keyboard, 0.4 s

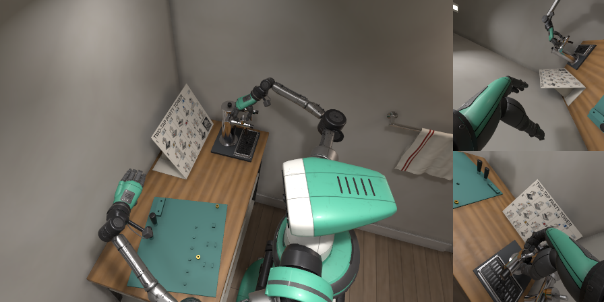R 96 1053 1097, -1 100 0, -99 -1 -10, 32, tips 14 24 124, 24 71 125, 6 71 126, -10 41 66, -21 39 60. L -308 923 594, -25 76 60, -39 49 -78, 96, tips 15 12 123, 21 -106 124, 4 -106 125, -13 -107 122, -28 -104 102. Base. Camera 2084, 1 76 65, 100 -2 0

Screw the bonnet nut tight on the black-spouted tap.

R> q2 x2 thumb 2 -1 -1 middle 0 -2 1
